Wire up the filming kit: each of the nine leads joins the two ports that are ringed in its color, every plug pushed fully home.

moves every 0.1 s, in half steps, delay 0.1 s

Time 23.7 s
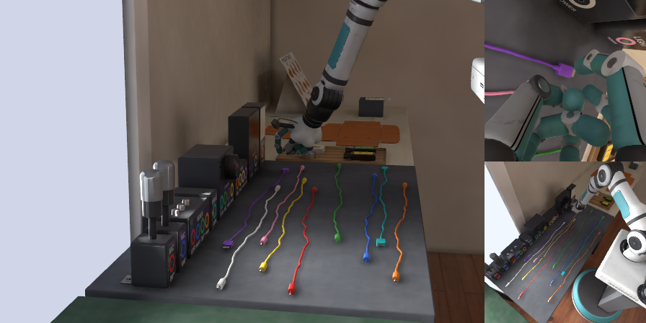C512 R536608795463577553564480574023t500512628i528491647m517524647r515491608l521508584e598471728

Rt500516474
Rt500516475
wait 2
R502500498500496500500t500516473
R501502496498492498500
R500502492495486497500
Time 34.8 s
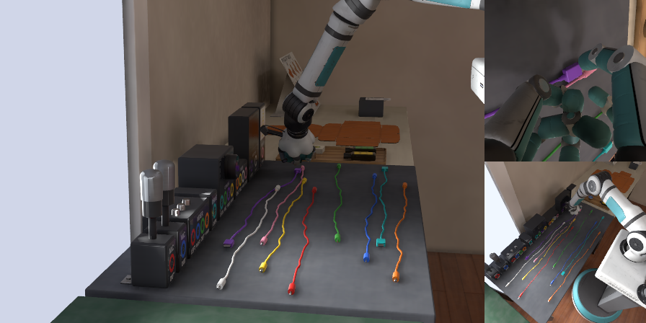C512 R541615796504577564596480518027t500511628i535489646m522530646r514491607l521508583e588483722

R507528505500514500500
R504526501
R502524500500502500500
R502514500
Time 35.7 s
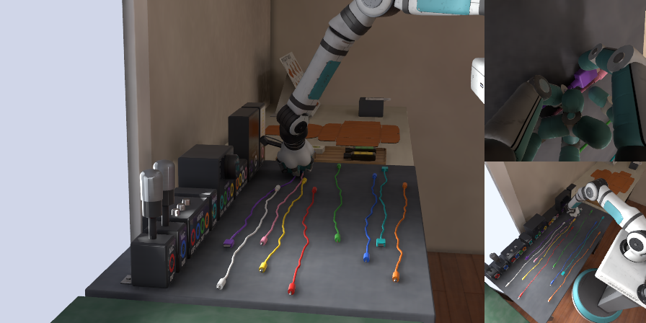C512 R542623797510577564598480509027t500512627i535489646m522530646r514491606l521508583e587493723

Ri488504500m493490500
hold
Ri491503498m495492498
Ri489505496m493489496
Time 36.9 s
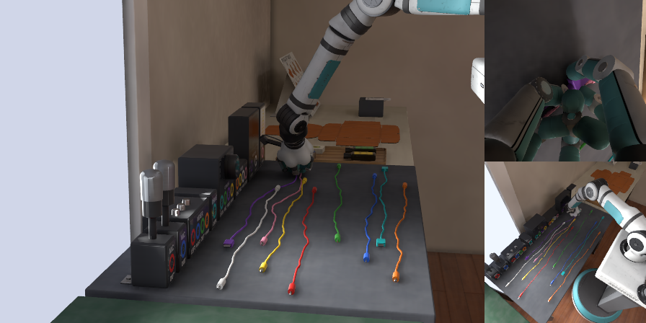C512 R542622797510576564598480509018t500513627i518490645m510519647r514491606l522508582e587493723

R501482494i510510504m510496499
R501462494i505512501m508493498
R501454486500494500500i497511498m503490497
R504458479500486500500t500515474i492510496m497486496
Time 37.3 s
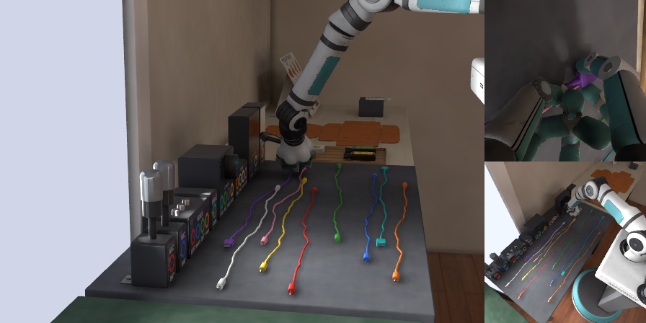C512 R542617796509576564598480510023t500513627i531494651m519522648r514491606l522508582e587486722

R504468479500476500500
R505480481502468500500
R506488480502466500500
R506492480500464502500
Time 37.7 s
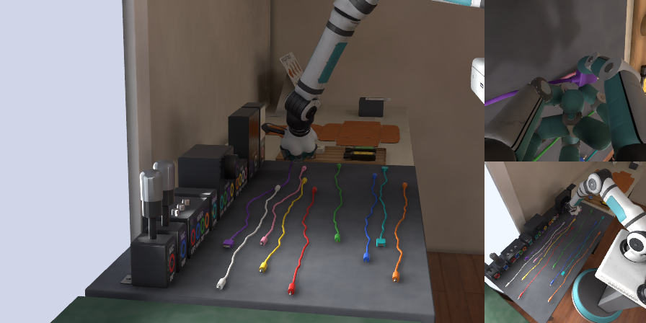C512 R542612791497576565594479528019t500512626i530494651m513519647r515490605l522508581e589477721

R507492482500464502500
R507492482500464500500
R505492485502464500500
R503494485502464500500
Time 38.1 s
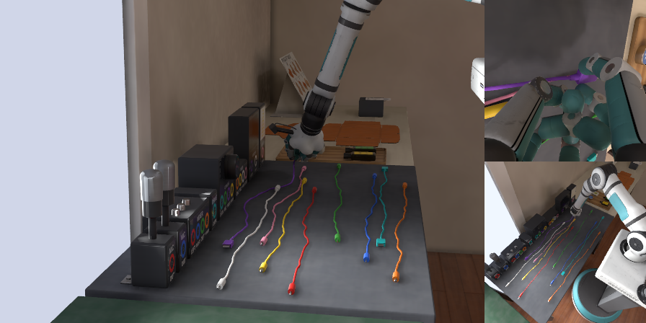C512 R542610788480576562583480552017t500513626i531496650m511517646r515490605l522508581e593471722

R501494486500464502500
R499496486500464502500
R499496486500464500500
R495496487502464500500
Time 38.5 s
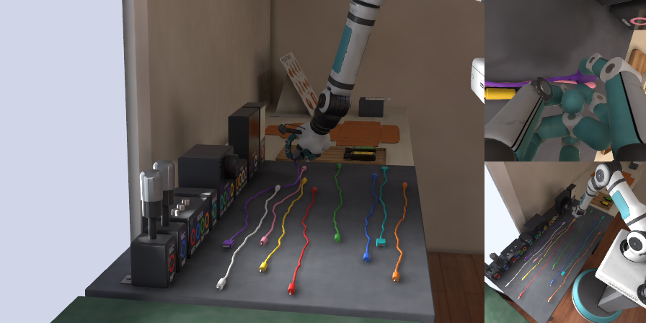C512 R542610785465575556569480570017t500513626i531496650m511516646r515490605l522508581e596469725

R494496489502464502500
R492498489500464502500
R492498489500464502500
R490498490500464502500
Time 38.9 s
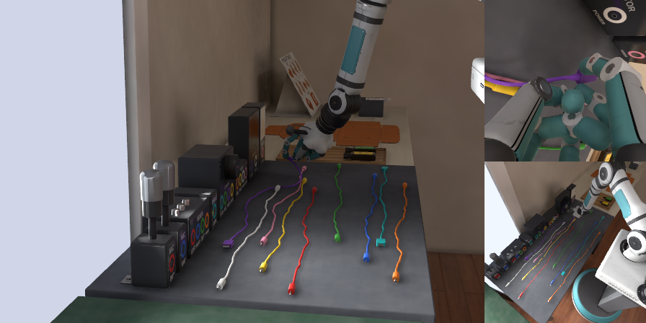C512 R540609782451574546548479585017t500513626i531496650m510516646r515490605l522508581e599468728

R488500490500464502500
R486500490500464502500
R486500490500464502500
R484500491500464500500
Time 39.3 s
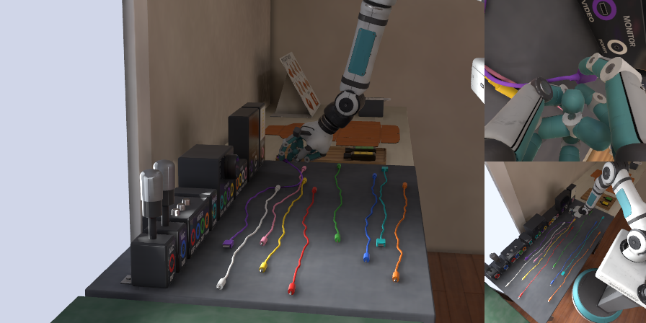C512 R536609779439573530521479595017t500513626i531496650m510516646r515490605l522508581e603470733

R482502491500464500500
R478506494500468502500
R471516499500478502500
R470520502500490500500
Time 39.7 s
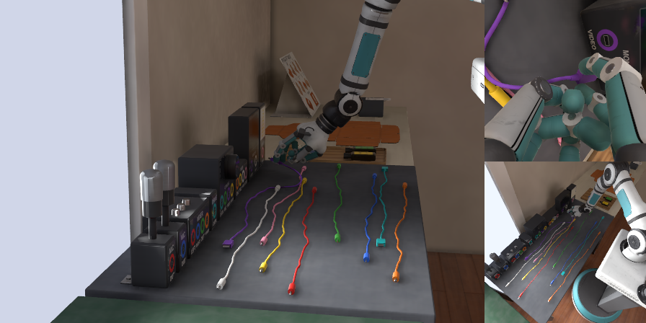C512 R532611778434573516500479598017t500513625i531496650m510516646r515490605l522508581e604473735

R482512499
hold
hold
hold
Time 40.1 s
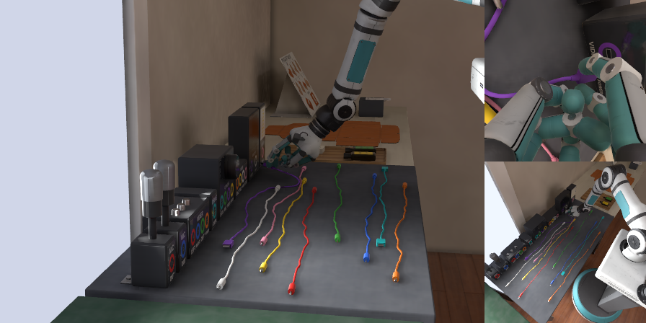C512 R528614778433573513495479598018t500513626i531496650m510516646r515490605l522508581e602477736

hold
hold
R506506499499498494500
R512514498498498488500
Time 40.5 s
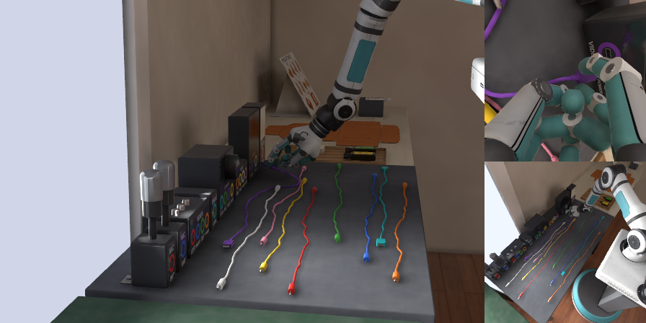C512 R529614778434574512495479598018t500513625i531496650m510516646r515490604l522508581e602477736

R512522498497500486500
R510526498498500488500
R508528499
R504524499500500498500
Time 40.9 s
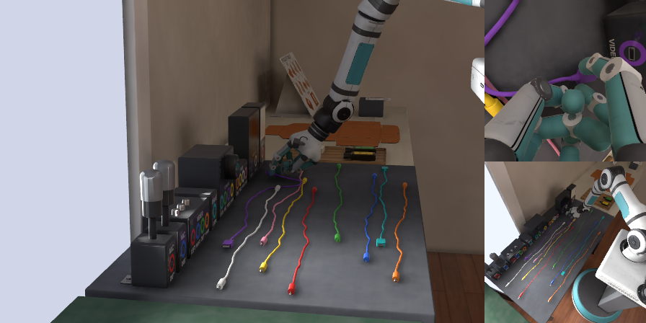C512 R531620778440580511493481598018t500513626i531496650m510516646r515490604l522508581e601480736

R502514498
hold
Rt500515477
Rt500515476
Ri503499500m506508500
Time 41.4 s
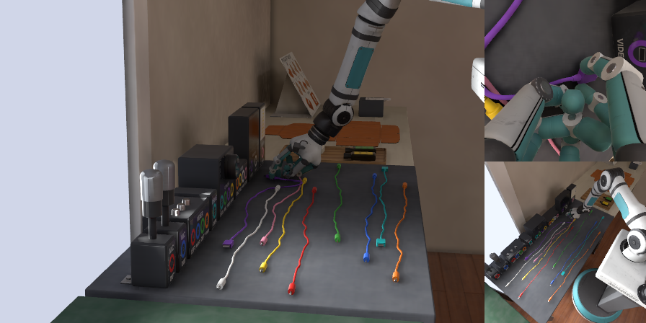C512 R530621778440579511493481598018t500513626i532496651m511516646r515490604l522508581e601482736

Rt500515475i505499501m506508499
Rt500515474i505498500m506508499
Ri503499500m505508498
Rt500514477i499500500m507510500
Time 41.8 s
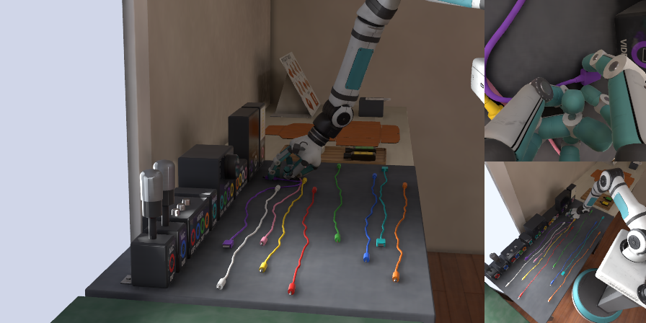C512 R530622778441580511493482598024t500513625i537494651m517523644r515489604l522508581e601482736

Ri498500499m504506502
Ri497497498
Rt500514476i498496497m500500502
Rt500515475
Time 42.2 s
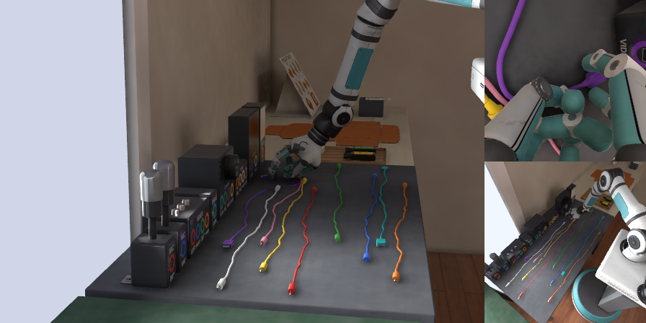C512 R531622778441580511493482598030t500513626i535494650m522530645r515490604l522508581e601482736

Rt500515474m499498501
hold
Rm499497501
hold
R502496498m499497500
R502484498m499498499
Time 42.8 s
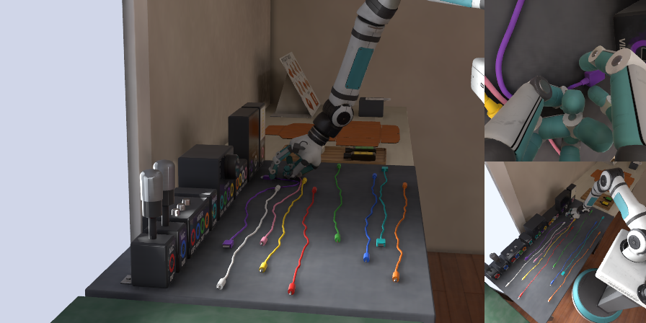C512 R531622778441580511493481598029t500513625i534491648m521529647r515489604l522508580e601482736

R504468497m499499497
R509450496500500502500i500499500m500501499
R518442497501500506500i500499499m501502500
R522450496501500508500m501502501
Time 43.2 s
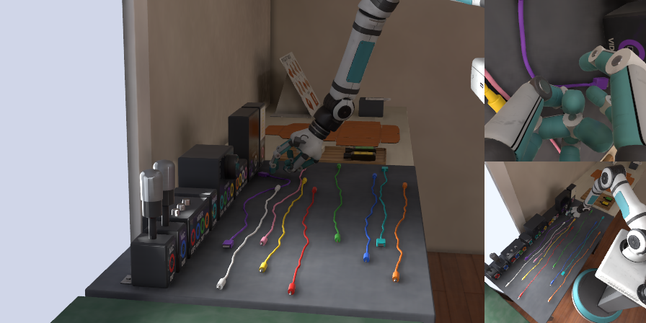C512 R531616778440579511493481598028t500513625i534490648m520527645r515489604l522508580e602476735

R519464494501500506500i501499499
R511480496
hold
R502498500
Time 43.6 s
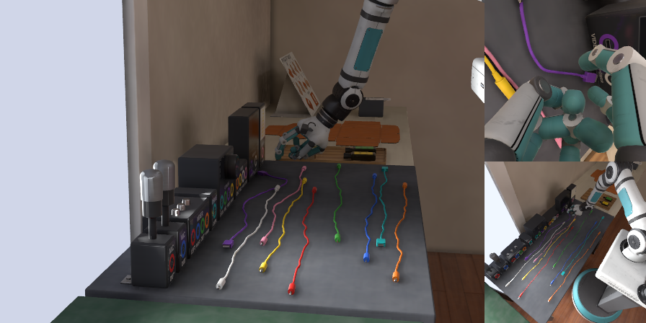C512 R535608777437577512494480598029t500513625i535489647m521529646r515489603l522508580e605469735

hold
Rt500502501r495496507
Rt500475518r493499511
Rt500476515r493499511
Rt500475511r494501510
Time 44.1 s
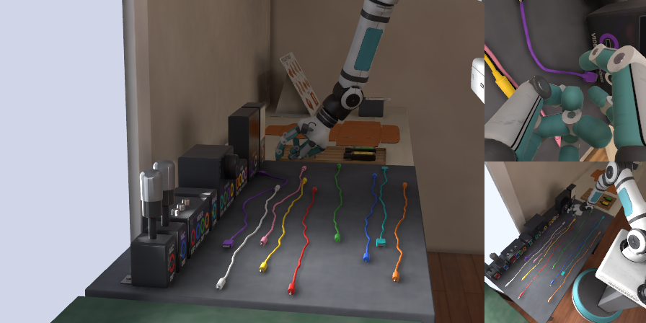C512 R535608777437577512494480598019t500501637i535489647m521529646r511488613l521507587e605469735

Rt500481506r498502508
Rr499502507
Rr499502507
Rt500497501r498502507
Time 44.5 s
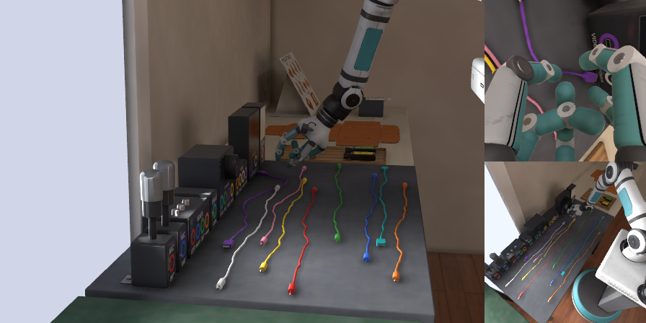C512 R535608777437577512494480598031t500478645i535489647m521529646r507490623l520506592e605469735

Rr498502507
hold
hold
Rt500518498r505493488
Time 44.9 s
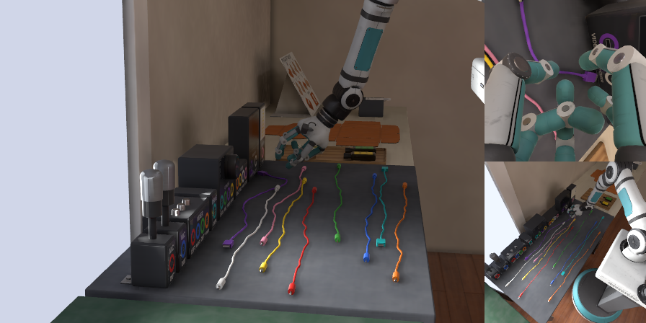C512 R535608777437577512494480598030t500475646i535489647m521529646r505493632l520506593e605469735

Rt500527488r507490485
Rt500533476r506492486
Rt500531469r504494488
Rt500526472r501495489
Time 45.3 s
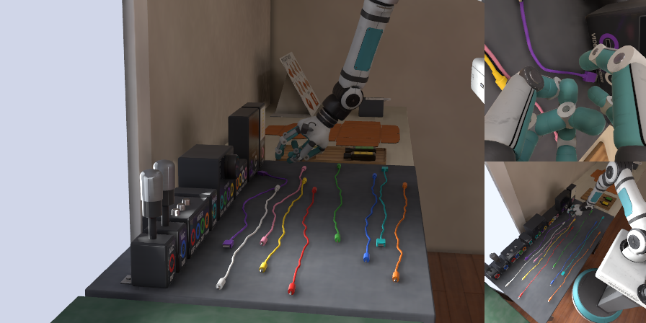C512 R535608777437577512494480598020t500500635i535489647m521529646r513488619l521506591e605469735

Rt500523474r499494489
Rt500522474r498493488
Rt500522473r498492487
Rt500520469r498492486
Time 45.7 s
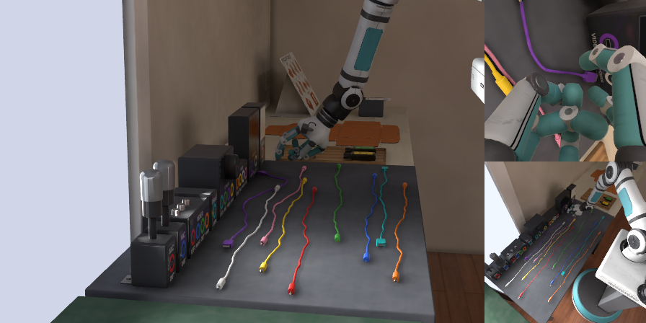C512 R535608777437577512494480598026t500510630i535489647m521529646r514490613l521507587e605469735

Rt500518471r498492486
Rt500518474r498492486
Rt500517474r498492486
Rt500517473i492502500m496494501r498492486
Rt500517472m496494500r498492485
Rt500517471m496495500r498492485
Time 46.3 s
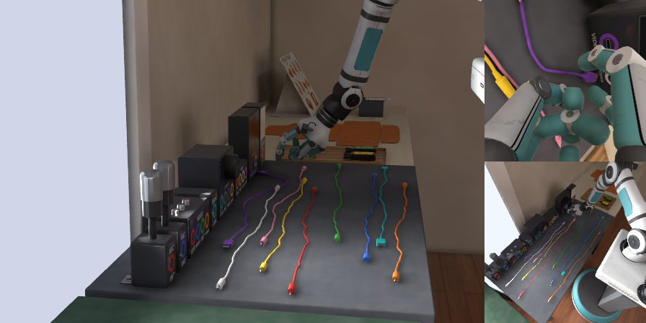C512 R535608777437577512494480598024t500511628i530490647m519525647r514491609l521508585e605469735

Rr498492485
Rt500517472r498492485
hold
Rt500516474r498492486
Rt500516475
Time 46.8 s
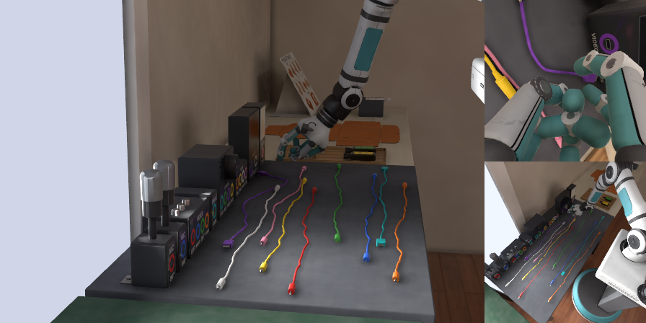C512 R535608777437577512494480598023t500512627i527491647m517523647r515491607l521508583e605469735

hold
Rt500516474
hold
Rt500516473
hold
Rt500516476
R502500500500496500500
R502500500500490498500
R500502502499484496500t500516475
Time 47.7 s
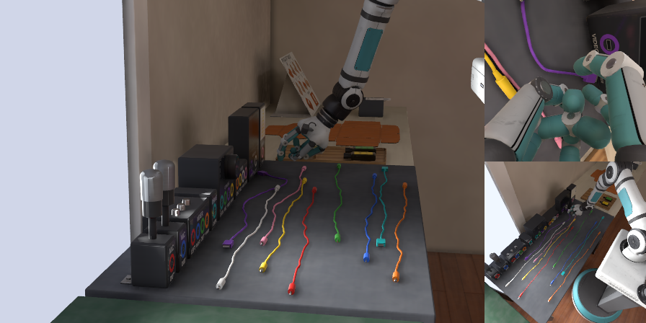C512 R535608777437577509490480598023t500512627i527491647m517523647r515491607l521508583e606470736

R498504502499480496500t500516474
R498508502501474494500t500515473
R499508504500468492500
R497508507500466492500t500515476
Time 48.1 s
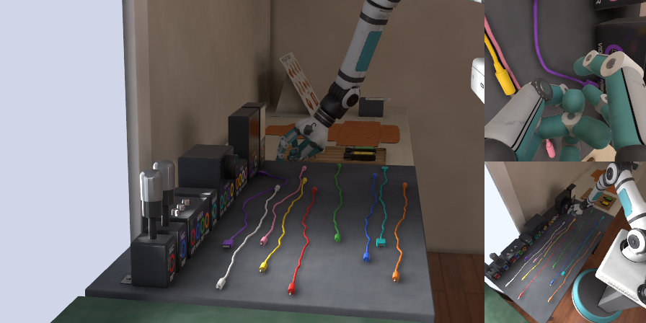C512 R534610778440580500474481595023t500512626i527491647m517523647r515491606l521508582e606472737

R499510504500466490500
R496508503502466489500
R496508503502466491500t500515475
R494508503503468493500t500515474
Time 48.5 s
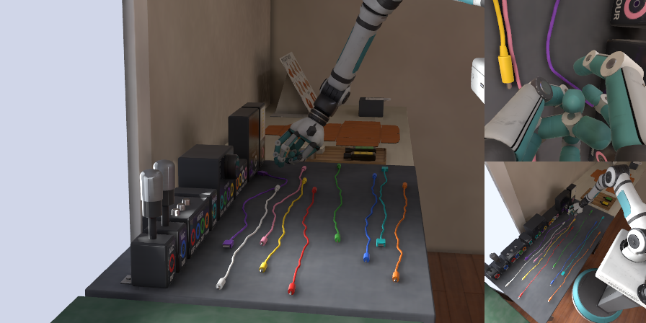C512 R533612779447584486450483585023t500513627i527491647m517523647r515491606l521508582e606478740

R496510503504468491500t500515473
R494512503504468491500
R494514503503470493500t500516475
R496518501503478495500t500516476
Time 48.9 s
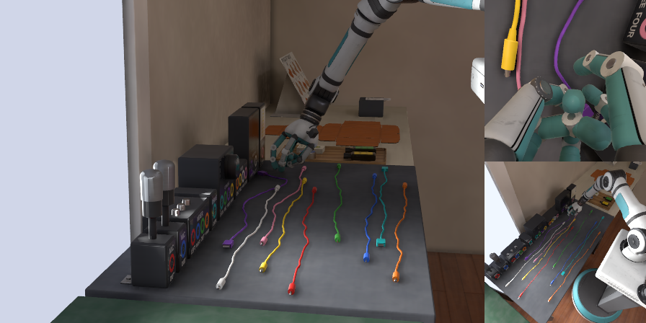C512 R532616780458587475428485568023t500512626i527491647m517523647r515491605l522508582e604487741

R498522500504486497500
R500526500t500515475
R504524499500498500500t500515474
R513514506
